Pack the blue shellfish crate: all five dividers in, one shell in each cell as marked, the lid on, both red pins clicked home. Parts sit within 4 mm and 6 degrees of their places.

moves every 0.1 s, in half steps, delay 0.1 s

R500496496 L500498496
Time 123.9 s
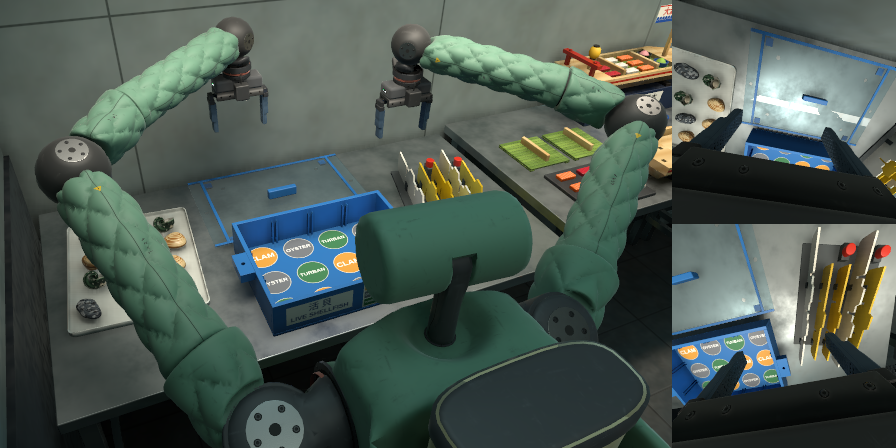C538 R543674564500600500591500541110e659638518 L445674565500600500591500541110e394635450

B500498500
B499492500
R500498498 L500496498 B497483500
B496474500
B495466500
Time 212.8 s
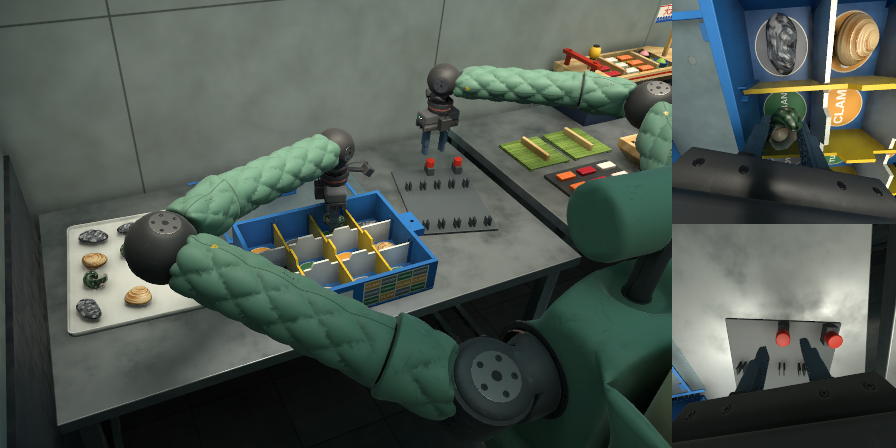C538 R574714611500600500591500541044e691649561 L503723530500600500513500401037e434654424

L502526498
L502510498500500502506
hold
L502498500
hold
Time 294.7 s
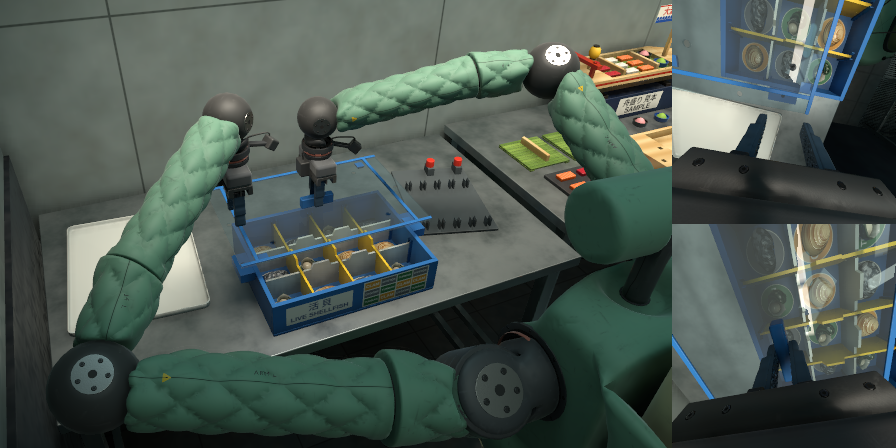C538 R495700519500600501540501408016e619618538 L454679481500600500538500408047e428660363

R540516420e496496496
R529518443e490504498
R517510473e488510501
Re488512501
hold
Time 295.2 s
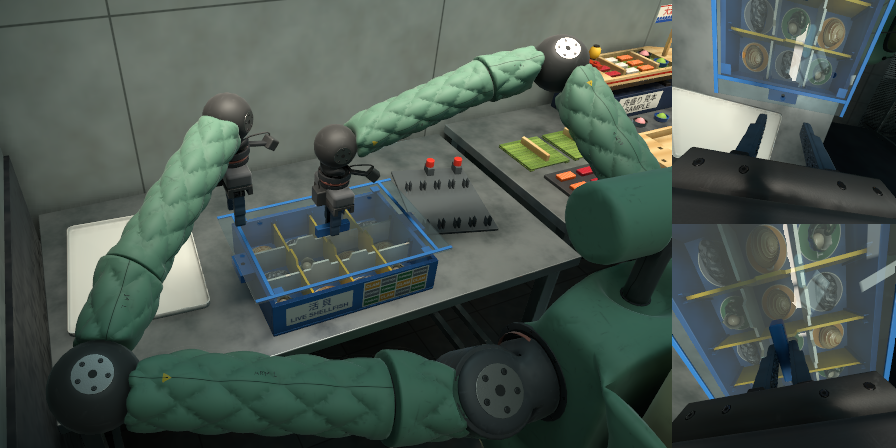C538 R502705504500600501541500409016e620616538 L453679481500600500538500408047e428660363

hold
R502498498
R500504498
R500510500
R502510500
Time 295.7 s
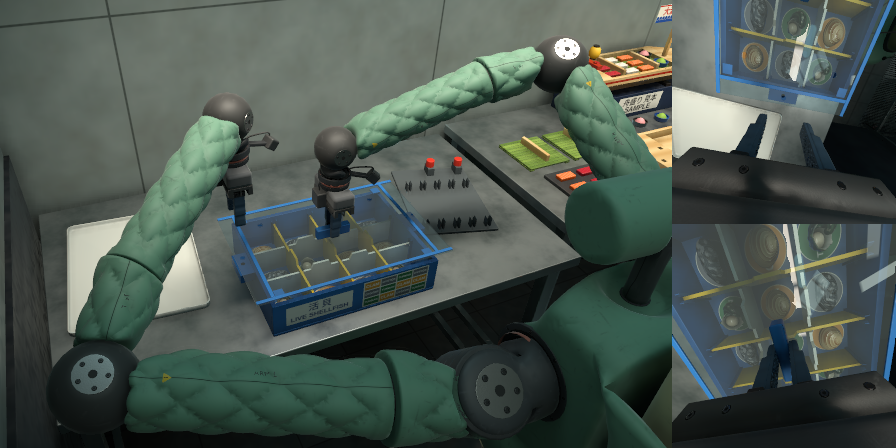C538 R502706504500600500541500409016e619617538 L454679481500600500538500408047e428660363

R504508500
R504506498
R502502498
R502500498
hold
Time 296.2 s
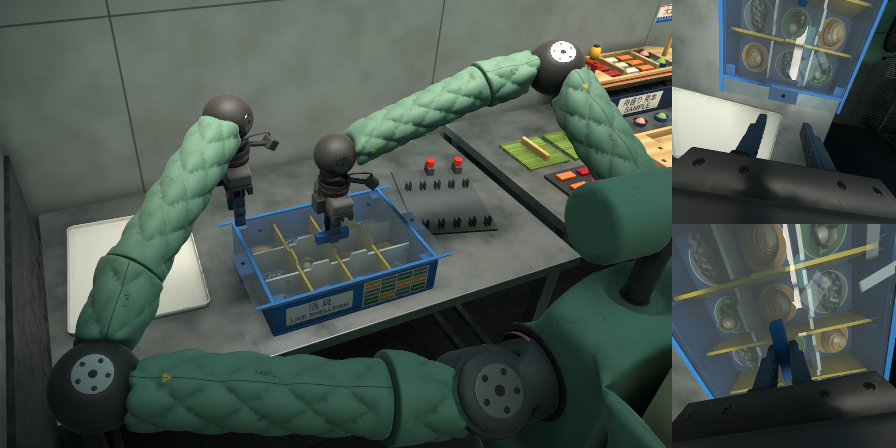C538 R502710504500600500541500409016e619618538 L454679481500600500538500408047e428660363

hold
R502500500500500500529 L487496513500500500540
R502498500 L469494529500500500540
R504496500 L448492548500500500540e498482542
L437490559500500502540e498480550
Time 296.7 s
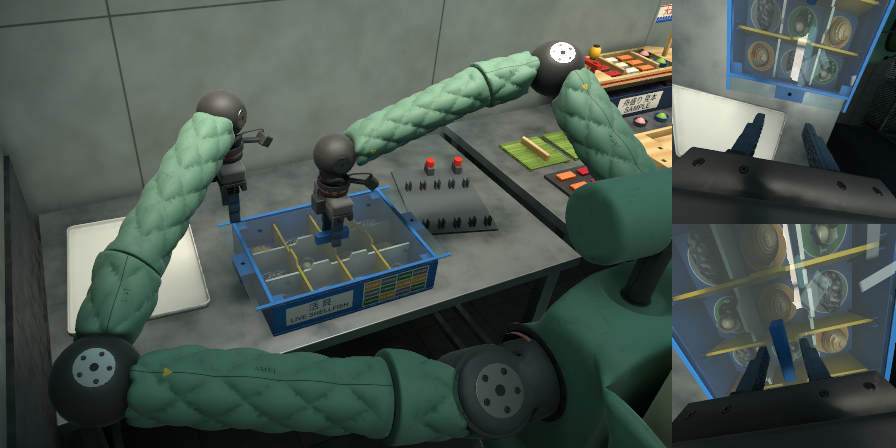C538 R502710504500600500541500409045e619619539 L449679485501600500538500408064e427659365

L429488565500500502525e501474558
R502492498 L429488565
R502468498e494494494 L427486566
R504442500e500482490 L429488565
R508416506 L431492565
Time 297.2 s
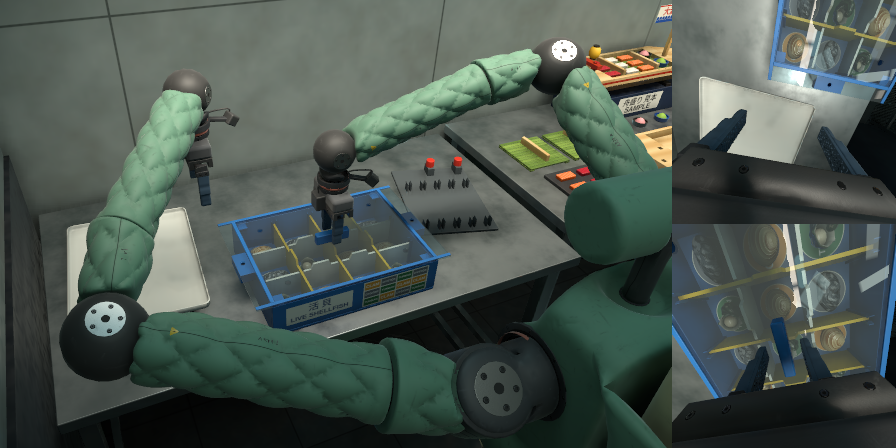C538 R502704504500600500541500409045e620615537 L428677504501600499538499408099e428652382

R517408519 L435496561
R536434550 L448504548
R558474581 L465512532
R569502599e564522539 L487510515
R569506599e564524535 L498502504
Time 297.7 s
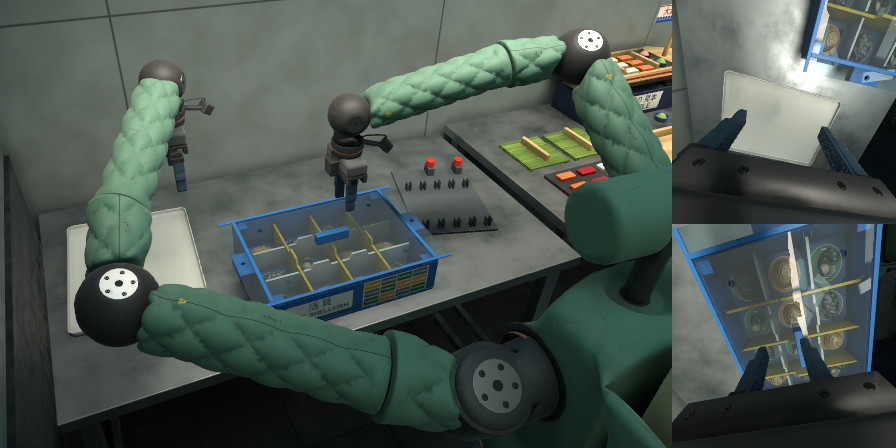C538 R512693519500600500541500409045e635613542 L416679515500600499538499408099e429651392

R567508597e562528535
R567512595e560532533
R569514599
R569514597
R567514597
